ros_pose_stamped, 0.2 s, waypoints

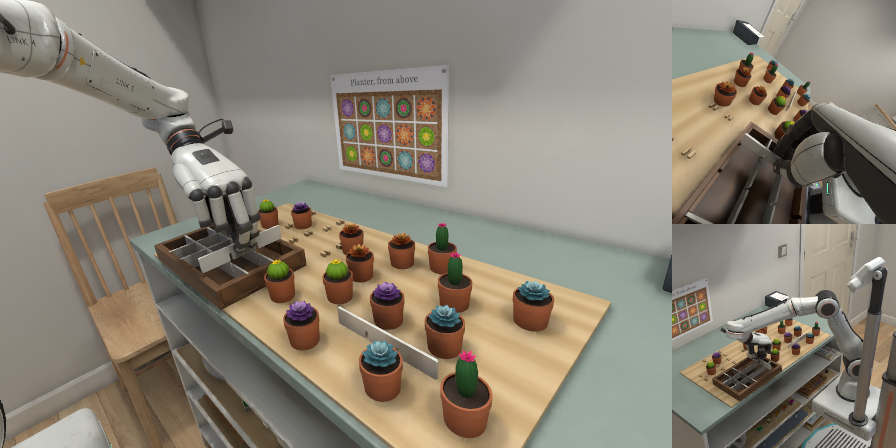R 496 225 87, 0 -8 -100, 1 -100 8, 0, tips 21 56 177, 33 77 178, 9 76 178, -14 60 80, -31 60 72. Base. Camera 201 -396 375, 61 70 -39, 72 -68 -10
pose: {position: {x: 0.4961, y: 0.2255, z: 0.0866}, orientation: {x: 0.999, y: 0.003, z: -0.001, w: 0.040}}
gripper: {position: 0.0000}
thumb: {thumb_x: 0.0214, thumb_y: 0.0563, thumb_z: 0.1766}
index: {index_x: 0.0334, index_y: 0.0770, index_z: 0.1778}
middle: {middle_x: 0.0087, middle_y: 0.0759, middle_z: 0.1783}
ring: {ring_x: -0.0141, ring_y: 0.0602, ring_z: 0.0799}
little: {little_x: -0.0312, little_y: 0.0596, little_z: 0.0724}
base: {forward: 0.0000, left: 0.0000, turn_left: 0.000}

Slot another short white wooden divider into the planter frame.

pose: {position: {x: 0.4967, y: 0.2243, z: 0.0867}, orientation: {x: 0.999, y: 0.003, z: -0.001, w: 0.040}}
gripper: {position: 0.0004}
thumb: {thumb_x: 0.0226, thumb_y: 0.0715, thumb_z: 0.1716}
index: {index_x: 0.0316, index_y: 0.0708, index_z: 0.1755}
middle: {middle_x: 0.0082, middle_y: 0.0686, middle_z: 0.1750}
ring: {ring_x: -0.0143, ring_y: 0.0606, ring_z: 0.0798}
little: {little_x: -0.0303, little_y: 0.0589, little_z: 0.0720}
base: {forward: 0.0000, left: -0.0001, turn_left: 0.000}
